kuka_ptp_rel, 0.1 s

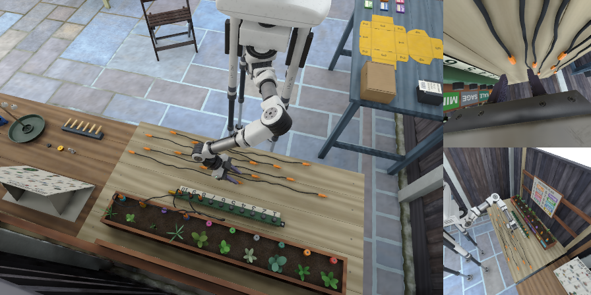R joints -26 104 124 109 -83 -103 11, 671 20 51, 2 76 -64, -100 2 -1, 42. Torso joints 655. Base. Camera 1146 114 1151, -48 -16 -86, -29 96 -2

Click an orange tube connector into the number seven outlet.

PTP_REL {A1 0.32, A2 -1.25, A3 0.61, A4 -1.40, A5 0.44, A6 0.30, A7 0.24}
GRIP(22.1)
